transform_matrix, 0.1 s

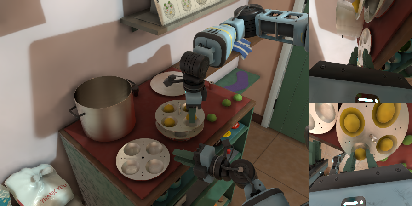R 425 -202 102, 0 1 -100, 26 -96 -1, 31. L 436 -48 62, 95 -23 -19, -18 5 -98, 16. Base. Camera 304 495 699, 28 -75 -60, -95 -32 -4
right matrix: 0.965 0.263 0.000 0.425 0.263 -0.965 0.008 -0.202 0.002 -0.008 -1.000 0.102; gripper: 0.031
left matrix: -0.239 -0.182 0.954 0.436 -0.971 0.047 -0.234 -0.048 -0.003 -0.982 -0.188 0.062; gripper: 0.016
base: 0.000 0.000 0.000

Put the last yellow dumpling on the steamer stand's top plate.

right matrix: 0.965 0.263 0.001 0.425 0.263 -0.965 0.007 -0.202 0.003 -0.006 -1.000 0.101; gripper: 0.030
left matrix: -0.239 -0.182 0.954 0.436 -0.971 0.047 -0.234 -0.047 -0.002 -0.982 -0.188 0.062
